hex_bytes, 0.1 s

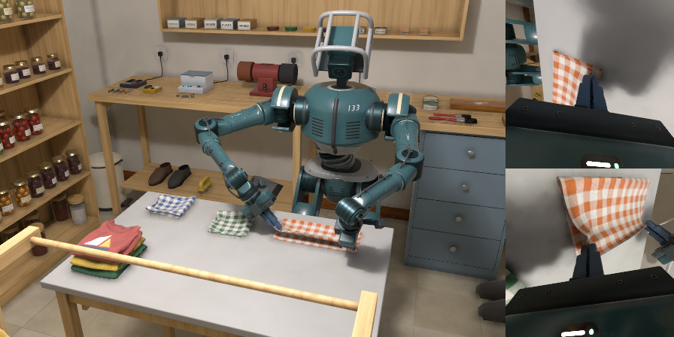R 62 826 1359, 62 75 -22, 74 -66 -16, 2. L 289 828 1253, 18 84 51, -32 54 -78, 2. Base. Camera 1661, -1 41 91, 100 2 0

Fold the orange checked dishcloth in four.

7D57E681B7E9811879DEF80981D8188068067F8DE8800800800
